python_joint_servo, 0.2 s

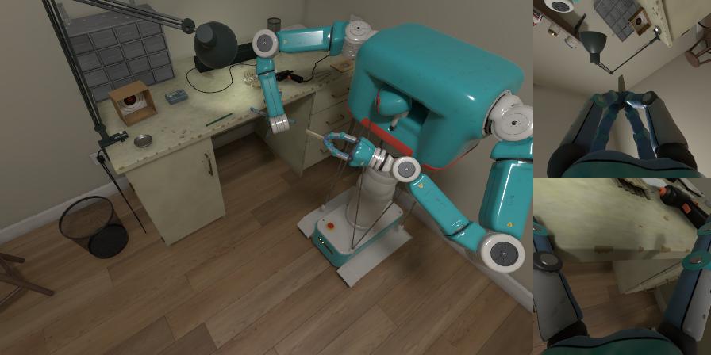R joints 76 58 -124 109 78 -97 -58, 248 -485 715, -42 -77 -48, -75 59 -30, 126, tips 0 -105 99, 104 0 100, 0 104 100, -104 0 100. L joints 39 39 -48 133 7 -28 50, 401 -14 994, 48 -87 7, -4 -10 -99, 3, tips 0 8 122, 5 0 122, 0 -9 123, -5 0 123. Torso joints 358. Camera 881 372 1540, -37 -52 -77, -82 57 1
right.servo_j([1.325, 1.017, -2.162, 1.907, 1.369, -1.691, -1.005])
right.gripper.move(0.126)
right.move_thumb(0.000, -0.105, 0.099)
right.move_index(0.104, 0.000, 0.100)
right.move_middle(0.000, 0.104, 0.100)
right.move_ring(-0.104, 0.000, 0.100)
left.servo_j([0.675, 0.681, -0.844, 2.330, 0.129, -0.480, 0.878])
left.gripper.move(0.003)
left.move_thumb(0.000, 0.008, 0.122)
left.move_index(0.005, 0.000, 0.122)
left.move_middle(0.000, -0.009, 0.123)
left.move_ring(-0.005, 0.000, 0.123)
torso.move(0.358)

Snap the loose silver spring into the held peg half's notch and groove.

right.servo_j([1.319, 1.010, -2.161, 1.901, 1.371, -1.688, -1.017])
right.move_thumb(0.000, -0.106, 0.097)
right.move_index(0.105, 0.000, 0.098)
right.move_middle(0.000, 0.105, 0.098)
right.move_ring(-0.106, 0.000, 0.099)
left.servo_j([0.676, 0.681, -0.844, 2.329, 0.130, -0.481, 0.878])
left.gripper.move(0.000)
left.move_thumb(-0.001, -0.015, 0.106)
left.move_index(-0.025, -0.005, 0.095)
left.move_middle(-0.002, 0.028, 0.088)
left.move_ring(0.030, -0.005, 0.089)
